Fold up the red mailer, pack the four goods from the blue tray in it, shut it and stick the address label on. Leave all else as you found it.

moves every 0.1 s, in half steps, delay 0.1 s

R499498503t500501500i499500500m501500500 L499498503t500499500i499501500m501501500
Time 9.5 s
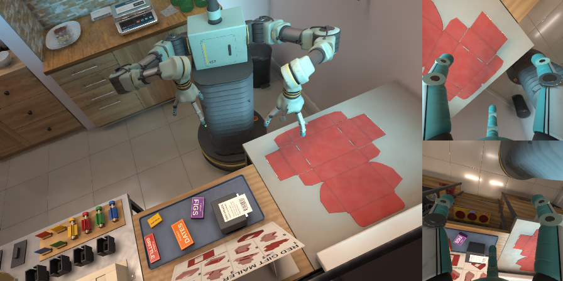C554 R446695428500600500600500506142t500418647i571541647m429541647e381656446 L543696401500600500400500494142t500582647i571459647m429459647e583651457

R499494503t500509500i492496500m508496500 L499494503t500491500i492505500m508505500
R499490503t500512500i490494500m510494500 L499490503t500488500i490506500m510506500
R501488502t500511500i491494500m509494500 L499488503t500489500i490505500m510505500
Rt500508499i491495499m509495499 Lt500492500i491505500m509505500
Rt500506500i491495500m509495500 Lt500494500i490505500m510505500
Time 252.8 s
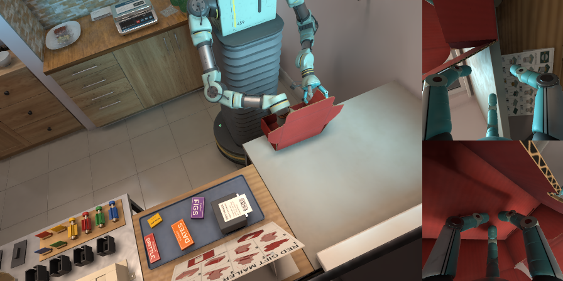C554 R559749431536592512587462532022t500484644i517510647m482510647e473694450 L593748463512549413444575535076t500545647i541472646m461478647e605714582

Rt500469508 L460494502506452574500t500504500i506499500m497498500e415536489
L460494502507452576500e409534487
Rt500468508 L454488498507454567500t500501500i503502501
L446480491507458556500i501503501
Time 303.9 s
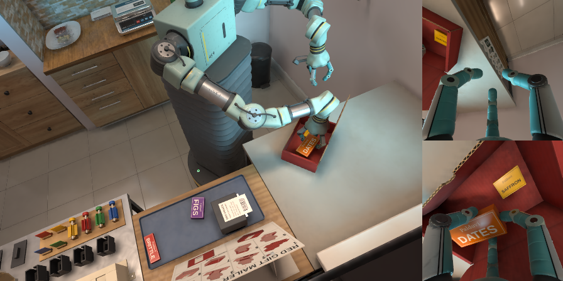C554 R574739403499600500598501482050t500462646i521511643m469518646e505671391 L590710468516598487461518590041t500529646i525485647m475485647e583655545

R495540498
R496520500
Ri498499499m518479491
hold
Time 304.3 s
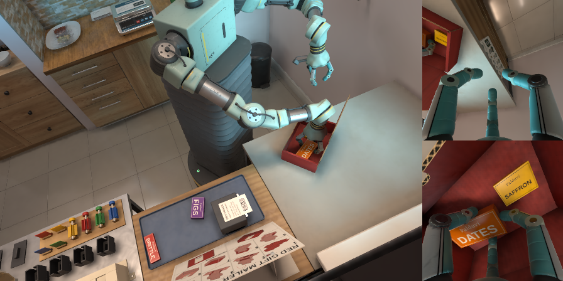C554 R574748403500600500598500482050t500462646i521511644m469518646e505674395 L590710468516598487461518590041t500529646i525485647m475485647e583655546

hold
Rt499518495m517479491
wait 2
R493494499
hold
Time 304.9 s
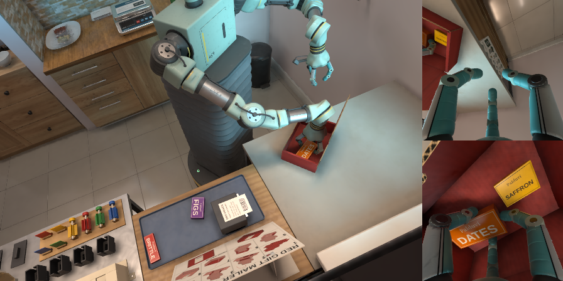C554 R574749403500600500598500482050t500462646i521511644m469518646e505674395 L590710468516598487461518590041t500529646i525485647m475485647e583655546

hold
hold
hold
R496496500t499516495i499499499m516483492
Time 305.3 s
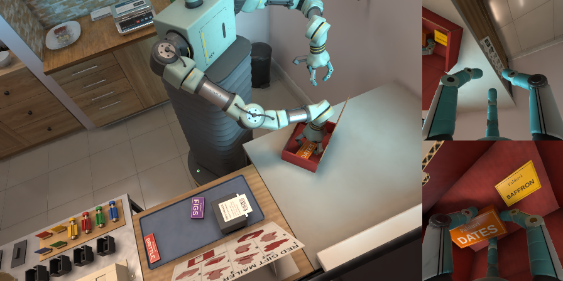C554 R574748403500600500598500482050t500462646i521511644m469518646e505674395 L590710468516598487461518590041t500529646i525485647m475485647e583655545

Rt500507499i499499500m507492498
Rt500499500i501500500m499500500
Rt500498500i501501500m498500500
Rt500497500i503502500m497501500
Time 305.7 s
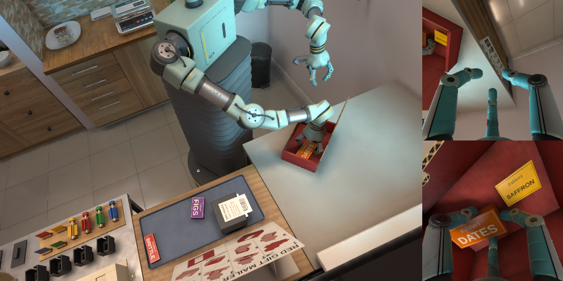C554 R574748403500600500598500482052t500460646i522511644m468520646e504674395 L590710468516598487461518590041t500529646i525485647m475485647e583655545

Rt500497500i504503500m497501500
Rt500492500i514509502m493503500
Rt500494500i514509502
Rt500498500i512507502m496502500
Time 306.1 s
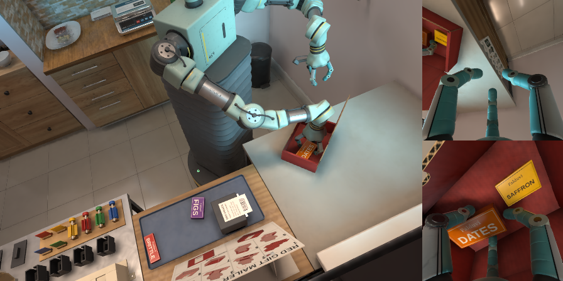C554 R574748403500600500598500482066t500454646i530517645m463522646e504674395 L590710468516598487461518590041t500529646i525485647m475485647e583655545

Ri507504501
hold
hold
Ri501501500
R496494500
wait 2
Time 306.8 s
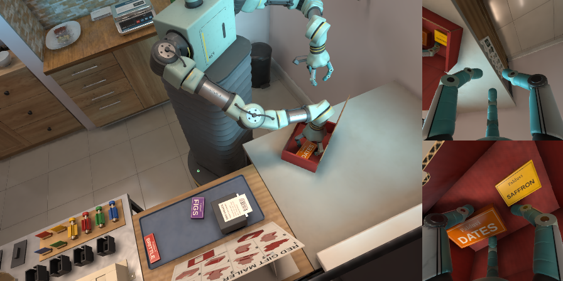C554 R574748403500600500598500482076t500454646i539523647m461523646e504674395 L590710468516598487461518590041t500529646i525485647m475485647e583655545

R496494500
R496476500
R496450500
R496410500
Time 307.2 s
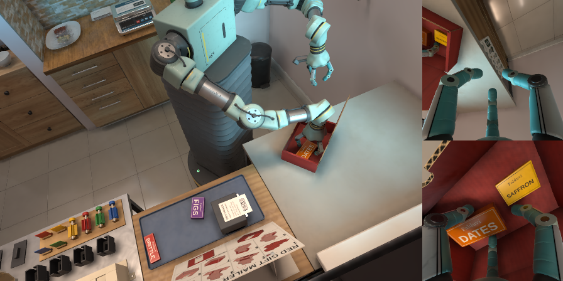C554 R573747402500600500598500482076t500454646i540523647m461523646e504674394 L590710468516598487461518590041t500529646i525485647m475485647e583655545

R491374495
R466368473500502500500
R432384444500504500500
R396416417501506502500
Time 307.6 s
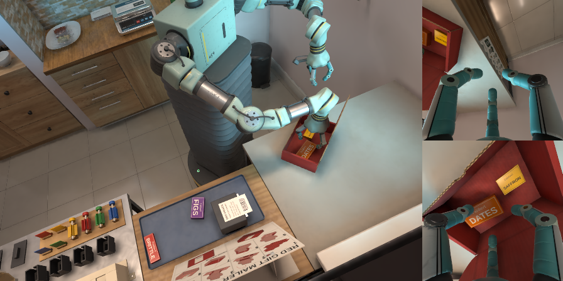C554 R572730401501600500598499482076t500454646i540523647m461523646e503669387 L590710468516598487461518590041t500529646i525485647m475485647e583655545

R371444399501506502500
R357464397501508502500
R348478401501510502500t500499500i501500500m499500500
R340488408501512502500
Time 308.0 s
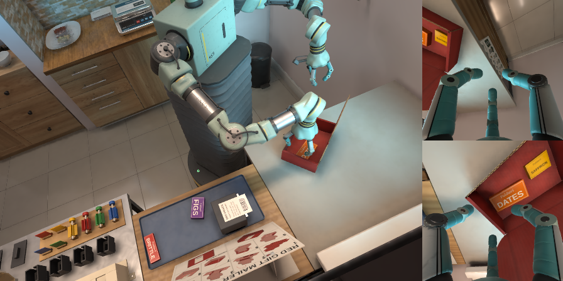C554 R553721386501600500598499478076t500454646i540523647m461523646e488666367 L590710468516598487462518591041t500529646i525485647m475485647e583655545

R334496415501514502500i501501500e346498417
R330500421501514502500e339498431
R329502424501516502500t500499500i501501500m499501500e336496443
R330502426501516502500
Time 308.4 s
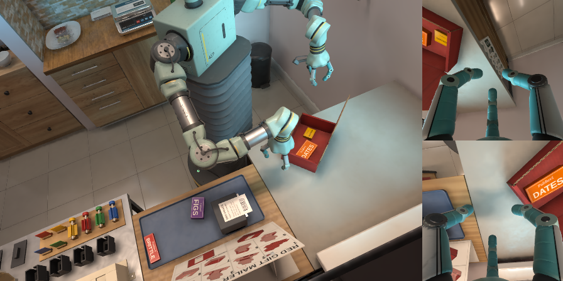C554 R528720373501600500596499471078t500453646i540524646m460523646e464665353 L590710468516598487461518590041t500529646i525485647m475485647e583655546

R333504427501516502500m498501500
R333504427501516502500i501500500
R333504427500516500500t500499500i501501500
R331504427498516501500
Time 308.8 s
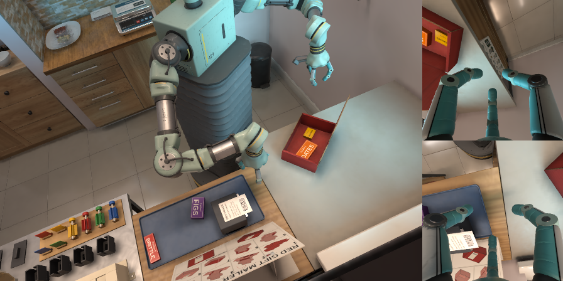C554 R503721362500600500593500463080t500452646i541524646m458524646e437663346 L590710468516598487461518590041t500529646i525485647m475485647e583655546

R334502428498516501500i501501500
R334502428499514503500
R334502428501514502500t500499500i502500500m499501500
R334502428500514500500i501500500
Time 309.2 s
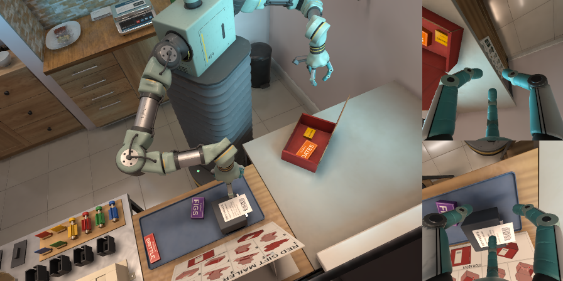C554 R477722350500600500589500455081t500451646i542525646m458524646e410654347 L590710468516598487461518590041t500529646i525485647m475485647e583655546

R335502428500516500500
R345500430500514500500
R359500437498514501500
R397498453
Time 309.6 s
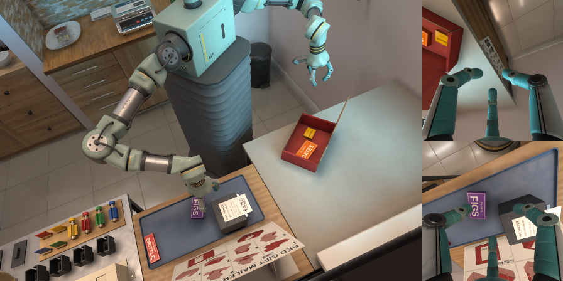C554 R452723339500600500586500448083t500451646i543524646m458525646e390639352 L590710468516598487461518591041t500529646i525485647m475485647e583655545

R439498474
hold
hold
hold
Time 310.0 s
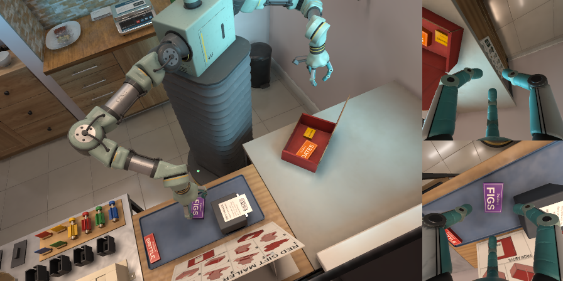C554 R442723335500600500584500446083t500451646i543524646m457525646e384630355 L590710468516598487461518591041t500529646i525485647m475485647e583655545

hold
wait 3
R502498506
hold
hold
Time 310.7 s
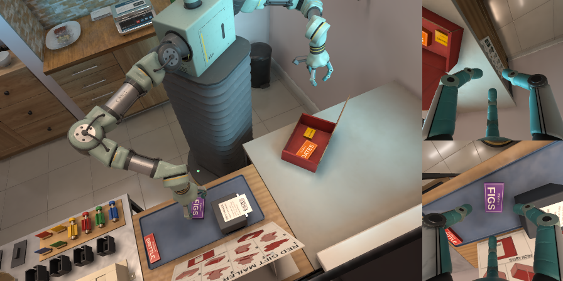C554 R442724335500600500584500446083t500451646i543524646m457525646e384630355 L590710468516598487461518591041t500529646i525485647m475485647e583655545

hold
hold
R499534503
R502570504t500501500i499500500m501499500
R502598504
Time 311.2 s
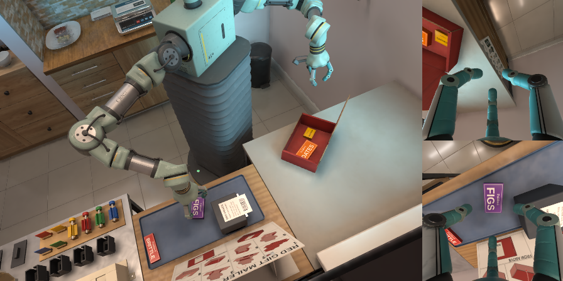C554 R442724335500600499584500446083t500451646i543524646m457525646e384630355 L590710468516598487461518591041t500529646i525485647m475485647e583655545

R503604503
R502596504
R500584504t500504500i496498500m504498500
R499558503t500505500i496497500
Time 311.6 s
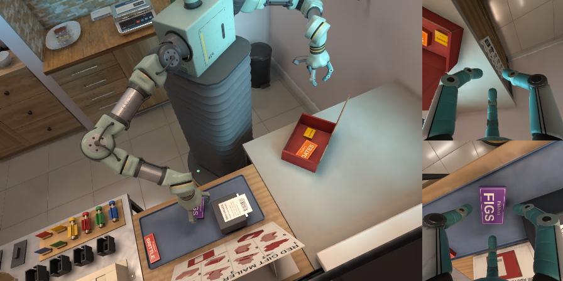C554 R443740335500600500584500446081t500451646i542525646m458524646e388640353 L590710468516598488461518591041t500529646i525485647m475485647e583655545

R499534503t500505500i496497500m504498500
R499518503t500501500i499499500m501500500
Rt500507499i491495498m509495499
R499504503t500503500i497499500m503498500
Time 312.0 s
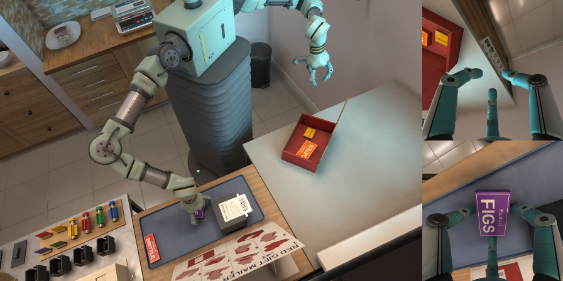C554 R443748335500600500584500446072t500456646i538522646m462522646e390645353 L590710468516598487461518591041t500529646i525485647m475485647e583655545

Rt500507499i492495499m508495499
Rt500499501i501501501m499500501
Rt500503500i496497500m505497500
Rt500515497i482489495m518489495
Rt500526491i469482486m531482486
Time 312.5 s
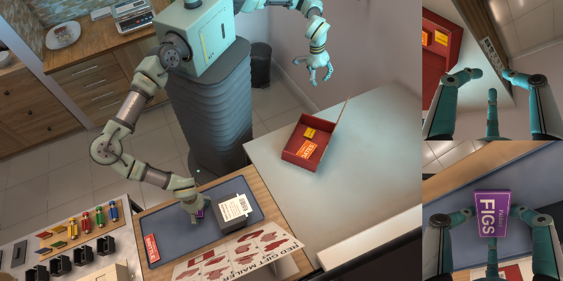C554 R443748335500600500584500446063t500461646i533520646m466520646e390646353 L590710468516598487461518591041t500529646i525485647m475485647e583655545

Rt500528490i466480483m534481483
hold
Ri472476484m521489490
Rt500522492i478476487m515493494
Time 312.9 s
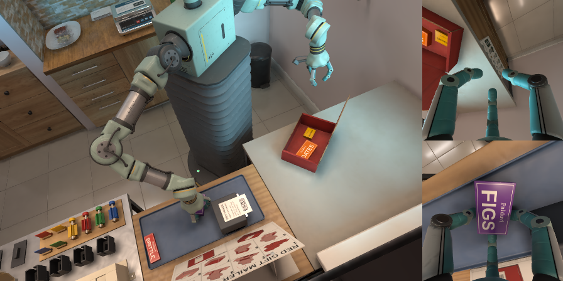C554 R443749335500600500584500446049t500464646i528522645m477512643e390646353 L590710468516598488461518591041t500529646i525485647m475485647e583655545

Rt500520493i480476489m512495496
Rt500518494i483476490m511496497
Rt500517495i484476491m510497497
Ri485476491m509497497
R499490503t500516495i486476491m508497497
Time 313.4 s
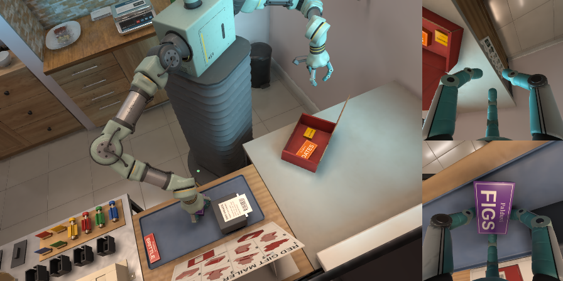C554 R443749335500600500584500446050t500464646i529521645m477513644e390646353 L590710468516598487461518591041t500529646i525485647m475485647e583655545

R499458503i486476491m507498498
R499420503i487475491
R502378506500498500500t500517495m505499499
R510354509500492500500t500520493i482475489m505498498
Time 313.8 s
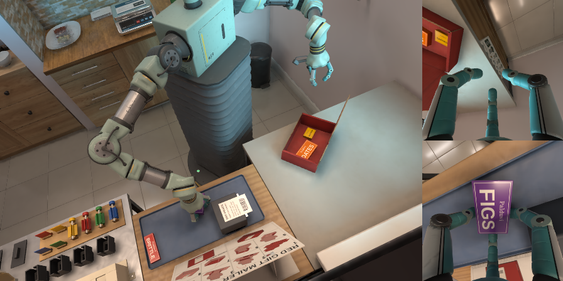C554 R443744335500600500584500446051t500462646i531519646m479513643e389643353 L590710468516598488461518591041t500529646i525485647m475485647e583655545

R543362523500472500500t500522493i479475488m505497498
R578388538502450499500t500521493i480476488
R615428554502428499500
R636460563500414500500t500520494i481476489m503498499
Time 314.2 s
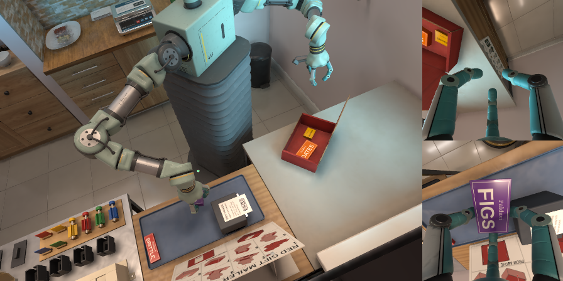C554 R448724338500600499589500455050t500462646i532518646m479513643e386634354 L590710468516598487461518591041t500529646i525485647m475485647e583655545

R650482568500406500500
R653492571500402500500
R656494572500400500500m502498500
R655496574498400501500
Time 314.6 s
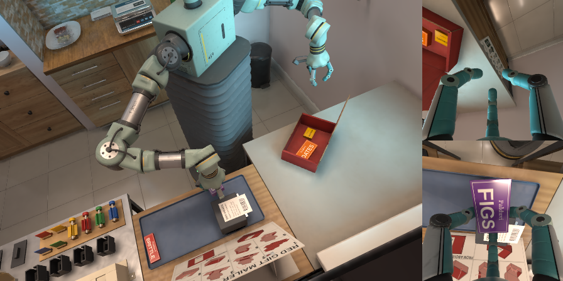C554 R470720347500600500600500501051t500462646i532518646m479513643e400648349 L590710468516598488461518591041t500529646i525485647m475485647e583655545

R656494574498400501500
R656496574498400501500m501498499
R656494572500402500500t501520494i481477490m500498500
R656496572499402498500
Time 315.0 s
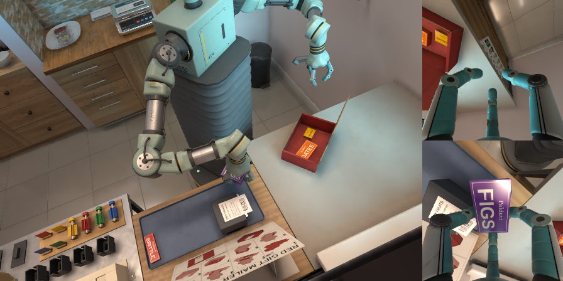C554 R494720358500600500585500552051t500462646i532518646m479513644e424661346 L590710468516598488461518591041t500529646i525485647m475485647e583655545

R654496573499402498500t501519494i482478490m499499500
R655496574499400498500
R655496574500400500500e668532560
R653496575500402500500e663530573
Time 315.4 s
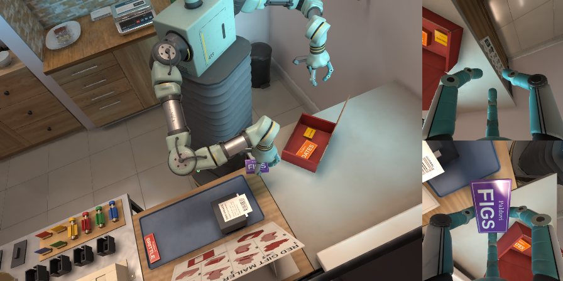C554 R518720369500600500547500588051t500462646i532518646m477513644e451667350 L590710468516598488461518591041t500529646i525485647m475485647e583655546

R652496578500406500500t501519494i481477490
R649498581499412498500
R643502588499420498500
R637506595499430498500
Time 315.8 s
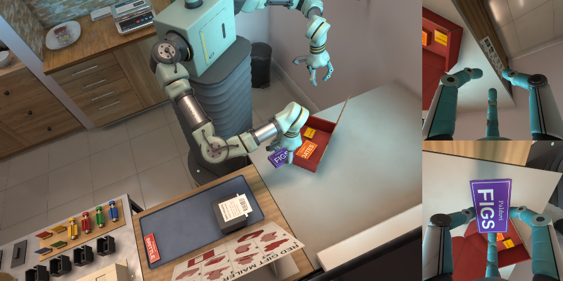C554 R542720380499600500497500600051t500462646i532518646m477512644e475671361 L590710468516598487461518590041t500529646i525485647m475485647e583655546

R631512600499440498500
R620522600499450498500
R592548582499464498500
R560576557499478498500
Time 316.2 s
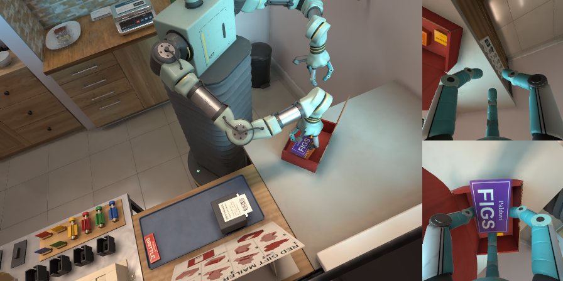C554 R564722395499600500463500593051t500462646i532518646m477512644e496671378 L590710468516598487461518590041t500529646i525485647m475485647e583655546

R528592529
R509592511
R498580501
R497564497
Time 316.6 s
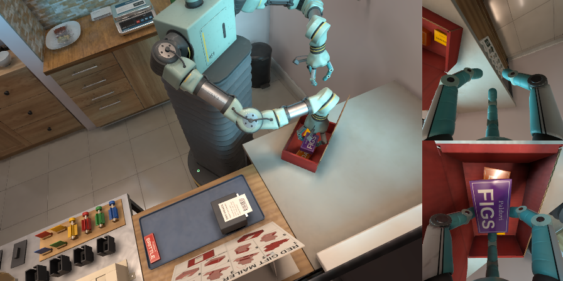C554 R572734402499600500454500589051t500462646i532518646m477512644e503674391 L590710468516598487461518590041t500529646i525485647m475485647e583655545

R496540500
hold
hold
hold
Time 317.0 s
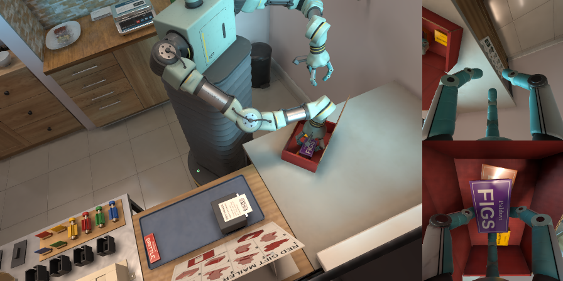C554 R572743402500600500454500589051t500462646i532518646m477512644e502677394 L590710468516598487461518591041t500529646i525485647m475485647e583655545

hold
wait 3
R494496496
hold
hold
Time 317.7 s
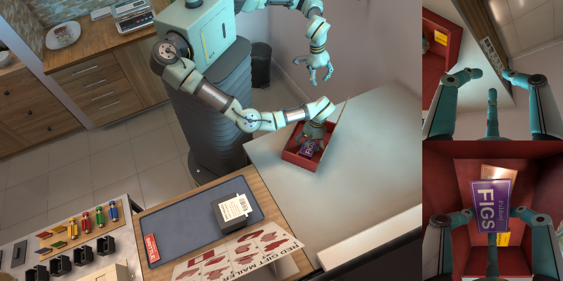C554 R572743402500600500454500589051t500462646i532518646m477512644e502677394 L590710468516598487461518590041t500529646i525485647m475485647e583655545

hold
Rt501520493i481477489m500501500
hold
Rt501519494i479481490m514493493
Rt500516495i482486493m511493494
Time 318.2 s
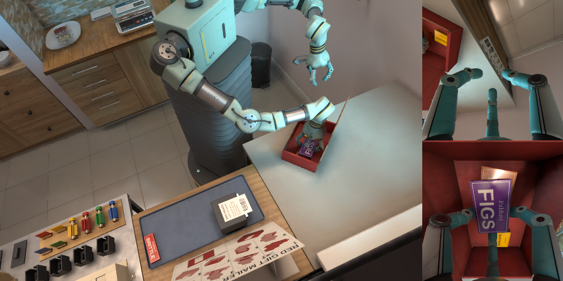C554 R572743401500600500454500589051t500462646i532518646m477513644e502677393 L590710468516598487461518590041t500529646i525485647m475485647e583655545

Rt500506499i493493498m503498499
Rt500499500i501500500m497501501
Rt500498500i502500500m496502501
Rt500497500i503501500m496503501
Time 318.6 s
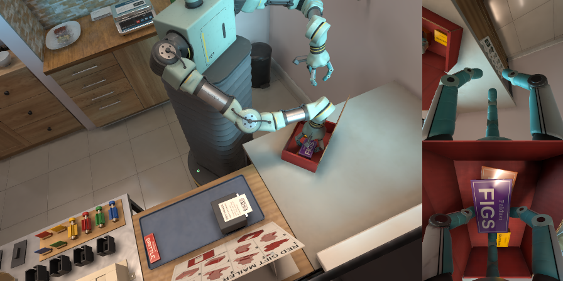C554 R572743401500600500454500589053t500460646i533520646m478512644e502677393 L590710468516598487461518590041t500529646i525485647m475485647e583655545

Rt500497500i504501500m495503501
Rt500492500i507503500m487508502
Rt500495501i505502501m487508502
Rt500498500m489506501
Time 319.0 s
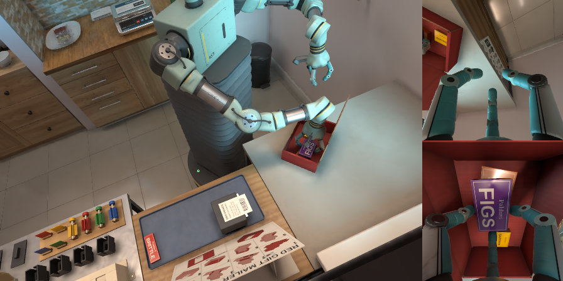C554 R572743401500600500454500589068t500455646i538522646m469518646e502677393 L590710468516598487461518590041t500529646i525485647m475485647e583655545

Rt500501500
Rm497502500
R496496500
hold
R496494500
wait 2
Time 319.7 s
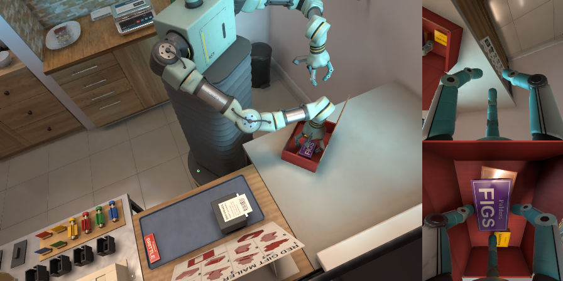C554 R572743401500600500454500589076t500454646i540523647m461523646e502677393 L590710468516598487461518590041t500529646i525485647m475485647e583655545

R496492500
R496478500
R496454500
R491418495
R480386485500504500500
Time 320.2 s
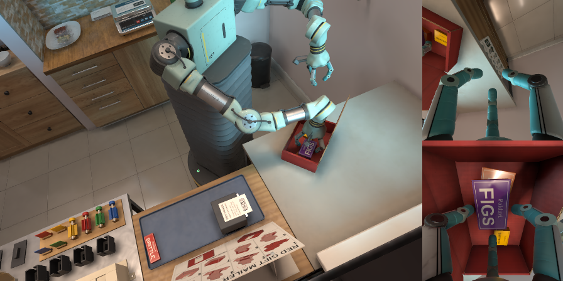C554 R572740401500600500454500589076t500454646i540523647m461523646e501677392 L590710468516598487461518590041t500529646i525485647m475485647e583655545

R449388457500514500500
R414410428500524500500
R382440405500532500500e405496387
R365460395501538502500e385498386
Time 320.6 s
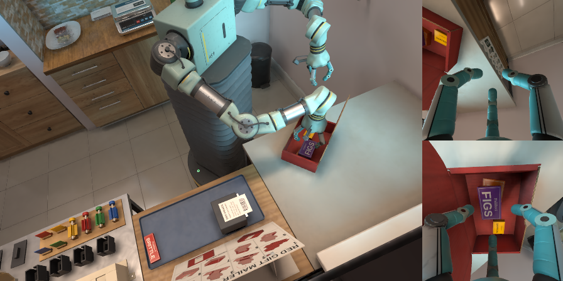C554 R566725397501600499459501591076t500454646i540523647m460523646e497673382 L590710468516598487461518590041t500529646i525485647m475485647e583655545

R356476395501544502500
R351486399501548502500i499500499m501499500
R348494402501552502500
R346498406501554502500i499500500m500500501e351490423
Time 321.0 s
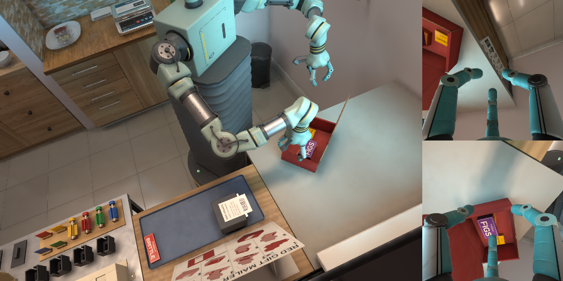C554 R546720381501600499480501598076t500454646i540522647m461523646e478673364 L590710468516598487462518591041t500529646i525485647m475485647e583655546

R345500408501556502500t500501500e346490436
R345500408503556501500t500500501m501500500
R345502408501556502500t500504500i495497500m506497499
R345502408501556502500t500501500i499500500m501499500
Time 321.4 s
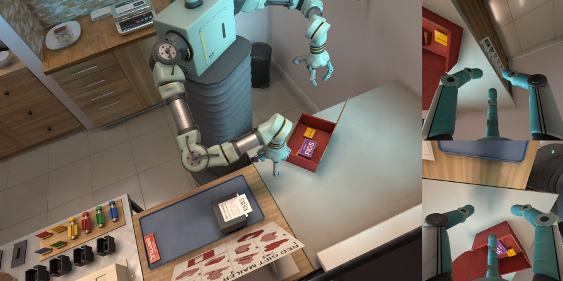C554 R523720366500600499509500600075t500455646i539523647m461523647e454671353 L590710468516598487461518590041t500529646i525485647m475485647e583655546

R345502410500556500500
R345500410500558500500i501501500e344462487
R346500412500556500500
R347500409500556500500t500501500m500500499
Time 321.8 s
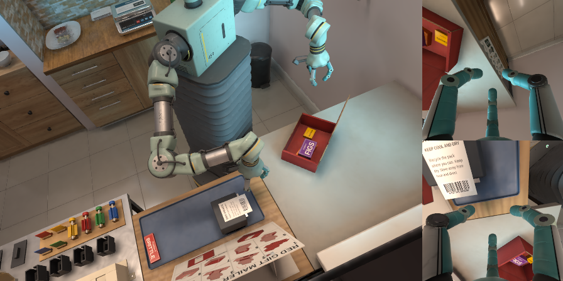C554 R499721352500600500539500592072t500456646i537522647m462522647e428666348 L590710468516598487461518591041t500529646i525485647m475485647e583655546

R347500409500556500500
R347500409500556500500i500499500m501500500
R347500409498556501500
R347500409498556501500
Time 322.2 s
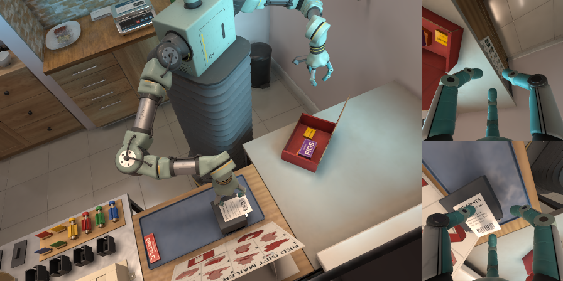C554 R475722338500600500565499576071t500457647i538522647m462522646e405656349 L590710468516598487461518591041t500529646i525485647m475485647e583655546

R347500409498556501500i499500500
R348498411500556500500
R348498411500556500500
R347498409498556501500
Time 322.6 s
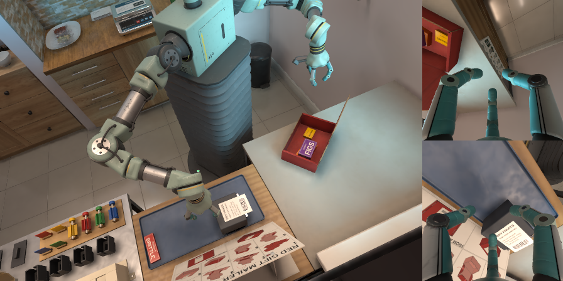C554 R452722324500600500584500554070t500457647i537521647m463522647e390642352 L590710468516598487461518591041t500529646i525485647m475485647e583655545

R347498409498556501500t500504499i495497499m505497499
R349498409498556501500t500502500i499499500m501499500
R347498409498556501500t500503500i496497500m504497500
R348500411498556501500t500499500i501501500m499501500
